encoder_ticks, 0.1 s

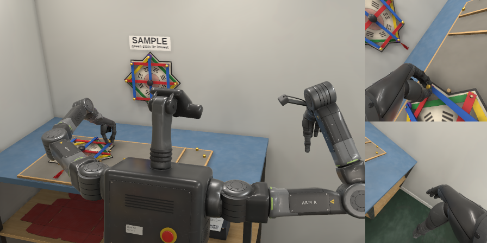R joints 104 81 -30 112 -85 115 -150, 365 -412 278, 0 0 -100, 100 0 0, 96, tips 15 -12 123, 21 106 124, 4 106 125, -13 107 122, -28 104 102. L joints 105 57 -83 51 108 -67 -40, 654 472 48, 0 0 -100, -86 51 0, 8, tips 15 -34 125, 24 -57 127, 6 -57 126, -10 -40 66, -21 -39 59. Torso joints 140. Base. Camera -858 -352 853, 88 26 -39, 28 -96 -3
3233,2969,1711,3327,1076,3353,337,96,15,-12,123,21,106,124,4,106,125,-13,107,122,-28,104,102,3238,2692,1104,2626,3280,1286,1594,8,15,-34,125,24,-57,127,6,-57,126,-10,-40,66,-21,-39,59,140,0,0,2048

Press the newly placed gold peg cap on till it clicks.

3233,2969,1711,3327,1076,3352,337,96,15,-12,123,21,106,124,4,106,125,-13,107,122,-28,104,102,3238,2693,1104,2626,3280,1286,1594,0,16,-43,123,23,-51,124,6,-53,124,-10,-40,64,-21,-39,58,140,0,0,2048
